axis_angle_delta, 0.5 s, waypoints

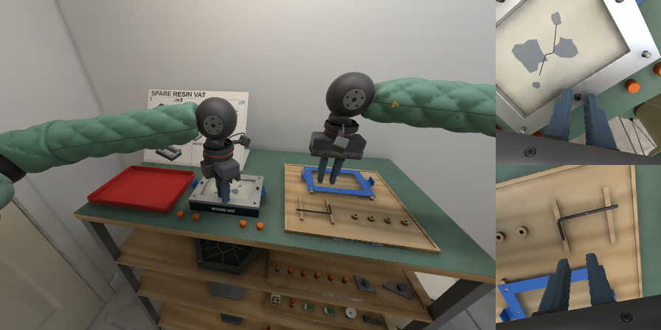R 513 -270 102, 0 0 -100, 29 96 0, 20. L 531 5 58, 0 0 -100, -90 -43 0, 16. Base. Camera 150 -14 379, 85 -11 -51, -13 -99 0

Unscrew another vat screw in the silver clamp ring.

right position: 0.0 0.0 0.0
left position: 0.0 0.0 -0.5; rotation: 0.03 0.03 1.00 3.2; gripper: 0.0
base: 0.0 0.0 0.0
